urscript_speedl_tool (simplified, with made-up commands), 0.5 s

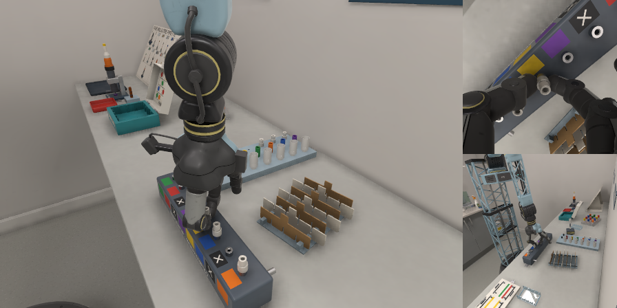R -52 357 396, -5 99 9, 28 -7 96, 9, tips 0 -14 172, 30 95 176, 0 18 177, -30 95 176. Base. Camera 434, -1 50 87, 100 2 0

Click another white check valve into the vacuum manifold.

speedl(in_tool([-0.001, 0.005, -0.043, 0.00, 0.00, 0.00]), a=5)
rq_move(255)
set_thumb([0.000, 0.000, 0.000])
set_index([0.000, 0.000, 0.000])
set_middle([0.000, 0.000, 0.000])
set_ring([0.000, 0.000, 0.000])
set_base([0.000, 0.000, 0.000])
